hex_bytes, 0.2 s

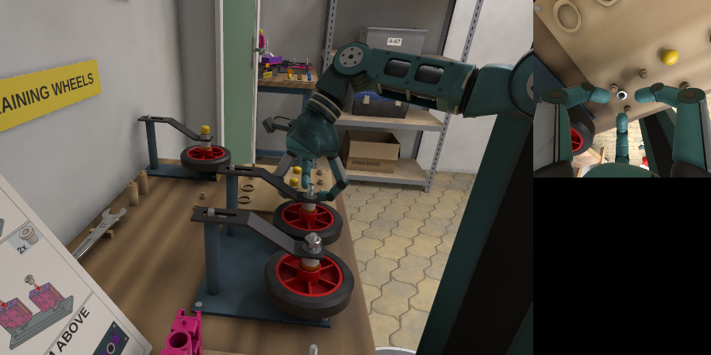R 89 310 571, 0 100 1, 89 0 45, 39, tips 0 -28 137, 24 14 136, -24 14 137. Base. Camera 329, 2 43 90, 100 -4 0

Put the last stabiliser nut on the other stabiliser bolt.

7C87E48757FC7F771EBC4800800800800800800800800800800800800
